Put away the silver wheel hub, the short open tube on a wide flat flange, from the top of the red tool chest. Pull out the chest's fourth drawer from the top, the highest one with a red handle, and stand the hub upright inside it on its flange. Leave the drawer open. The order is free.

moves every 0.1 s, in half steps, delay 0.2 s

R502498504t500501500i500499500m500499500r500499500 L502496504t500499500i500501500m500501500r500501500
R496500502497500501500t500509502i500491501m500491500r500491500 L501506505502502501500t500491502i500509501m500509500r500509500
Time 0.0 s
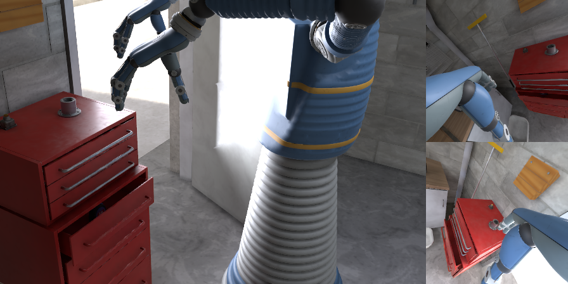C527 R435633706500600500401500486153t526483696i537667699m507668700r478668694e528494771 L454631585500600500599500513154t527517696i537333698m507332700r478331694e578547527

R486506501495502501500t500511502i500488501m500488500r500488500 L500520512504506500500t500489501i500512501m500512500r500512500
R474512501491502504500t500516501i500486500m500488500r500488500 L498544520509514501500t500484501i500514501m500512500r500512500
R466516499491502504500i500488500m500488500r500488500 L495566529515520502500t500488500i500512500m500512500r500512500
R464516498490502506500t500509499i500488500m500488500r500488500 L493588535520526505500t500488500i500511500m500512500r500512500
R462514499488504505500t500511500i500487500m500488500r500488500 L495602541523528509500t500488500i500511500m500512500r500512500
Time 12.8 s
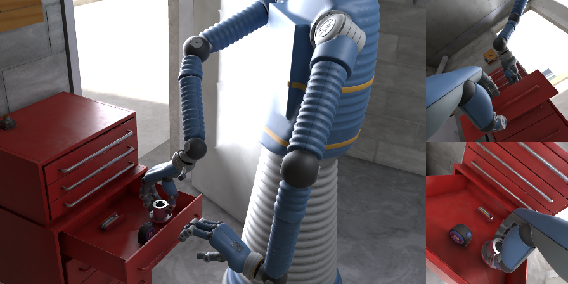C527 R450774651501600501408501538048t527536698i537610699m507611700r478605694e486636722 L488774598426550544543587474070t527473698i537377699m507377699r478376694e561666549

R499508502
hold
hold
R501494503
hold
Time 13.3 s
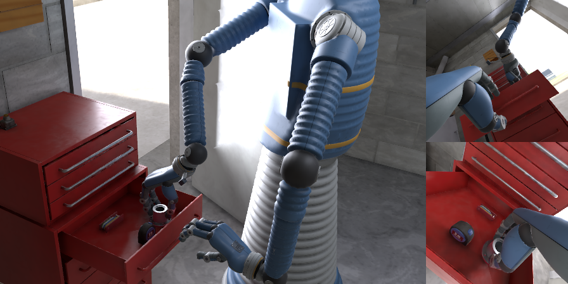C527 R450777651500600500408500538048t527536698i537610699m507610699r478605694e488638721 L488774598425550544543587474070t527473698i537377699m507377699r478376694e561666549

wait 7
Rt501517497i499490498m501494498
Rt500506499i500497499m500498499
Rt500499500i500501500m500501500r500501500
Rt500498500i500502500m500502500r500503500
Rt500497500i500503500m500503500r500504500
Rt500497500i500504500m500504500r500505500
Rt500490500i500511500m500511500r500514500
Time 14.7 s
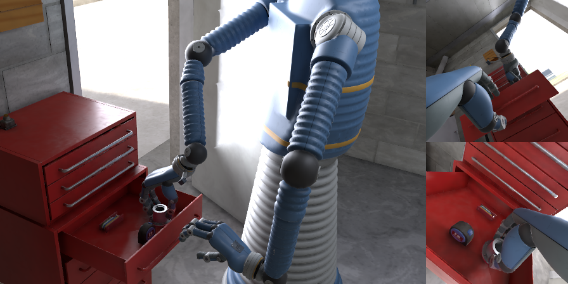C527 R450777651500600500408500538053t527533698i537612700m507612699r478607694e487638722 L488774598425550544543587474070t527473698i537377699m507377699r478376694e561666549

Rt500493500i500510500r500515500
hold
hold
hold
hold
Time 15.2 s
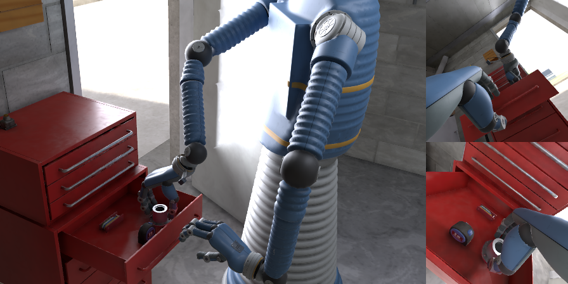C527 R450777651500600500408500538072t526525698i537623700m507624699r478624694e487638722 L488774598425550544543587474070t527473698i537377699m507377699r478376694e561666549

hold
R503484502
R503466502
R503430502
R503402502
R507378500
R512370495
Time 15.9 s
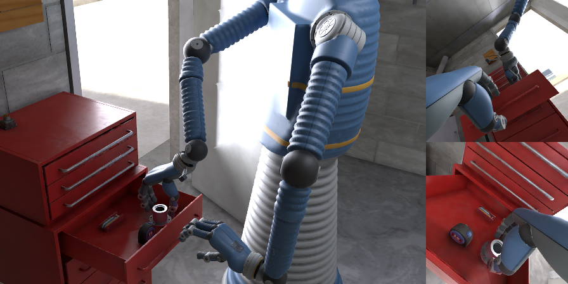C527 R450770651499600499408500538072t526525698i537623700m507624699r478625694e483630724 L488774598425550544543587475070t527473698i537377699m507377699r478376694e561666549

R517370491
R522382490e483434502
R519408490
R515436495
R507466500
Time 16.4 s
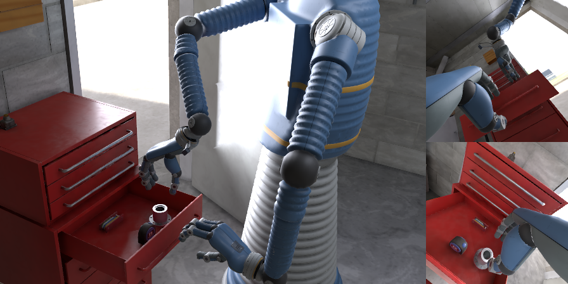C527 R453743649499600499408500538072t526525698i537623700m507624699r478625694e477612727 L488774598425550544543587475070t527473698i537377699m507377699r478376694e561666550

R504484500
hold
hold
hold
hold
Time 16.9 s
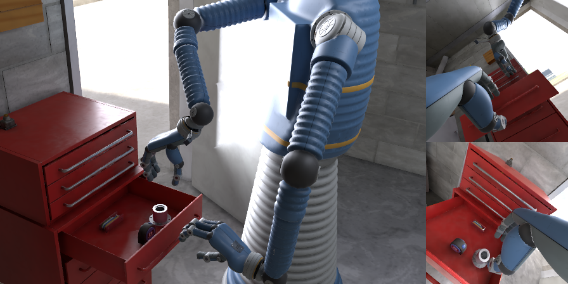C527 R454737649500600500408500538072t526525698i537623700m507624699r478625694e476609727 L488774598425550544543587474070t527473698i537377699m507377699r478376694e561666549

hold
hold
hold
hold
hold
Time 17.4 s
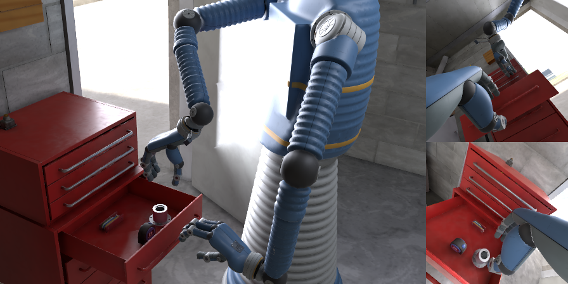C527 R455737649500600500408500538072t526525698i537623699m507624699r478625694e476609727 L488774598425550544543587474070t527473698i537377699m507377699r478376694e561666549

hold
hold
hold
hold
hold
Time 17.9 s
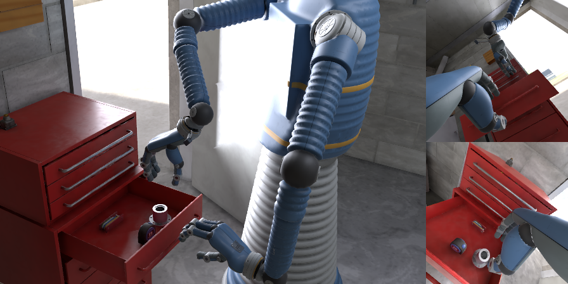C527 R455737649500600500408500538072t526525698i537623700m507624699r478625694e476609727 L488774598425550544543587474070t527473698i537377699m507377699r478376694e561666549

done
